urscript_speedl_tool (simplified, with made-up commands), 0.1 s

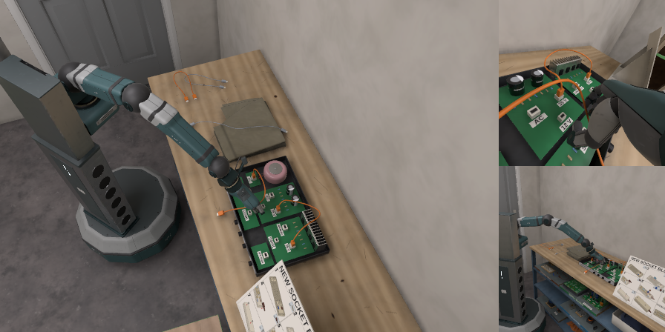R 26 1350 715, 27 95 18, 56 0 -83, 18, tips 17 23 107, 18 70 108, 7 43 74. Base. Camera 1410, 0 83 55, 100 0 0

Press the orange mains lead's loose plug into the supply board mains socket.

speedl(in_tool([-0.004, -0.005, -0.010, 0.00, 0.00, 0.00]), a=5)
rq_move(207)
set_thumb([0.000, 0.000, 0.000])
set_index([0.000, 0.000, 0.000])
set_middle([0.000, 0.000, 0.000])
set_base([0.000, 0.000, 0.00])
